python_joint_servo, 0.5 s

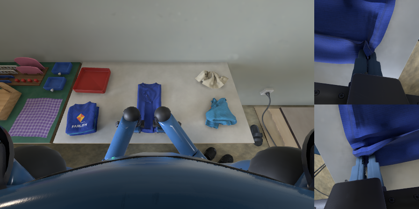R joints -38 -5 114 0 -108 -52, 331 -21 18, 0 1 -100, 100 0 0, 9. L joints -22 -13 120 0 -107 -68, 330 115 16, 0 -1 -100, -100 0 0, 6. Torso joints 658. Base. Camera 94 0 784, 47 0 -88, 1 -100 0
right.servo_j([-0.656, -0.096, 1.983, 0.006, -1.878, -0.910])
right.gripper.move(0.009)
left.servo_j([-0.376, -0.228, 2.103, 0.007, -1.868, -1.193])
left.gripper.move(0.006)
torso.move(0.658)
base.move(0.000, 0.000, 0.000)

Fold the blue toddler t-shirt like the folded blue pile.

right.servo_j([-0.657, -0.089, 1.970, 0.005, -1.884, -0.909])
right.gripper.move(0.003)
left.servo_j([-0.375, -0.227, 2.095, 0.008, -1.866, -1.194])
left.gripper.move(0.005)
